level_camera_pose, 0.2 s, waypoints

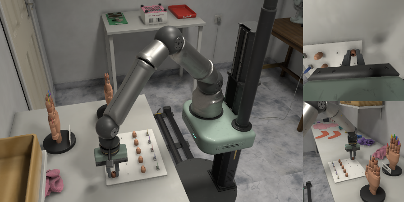R -144 816 694, 0 100 0, -98 0 -21, 17. Camera 841, 0 58 82, 100 0 0
R464704424500600500402500479017

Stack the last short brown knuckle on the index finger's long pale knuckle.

R464702424500600500402500479000
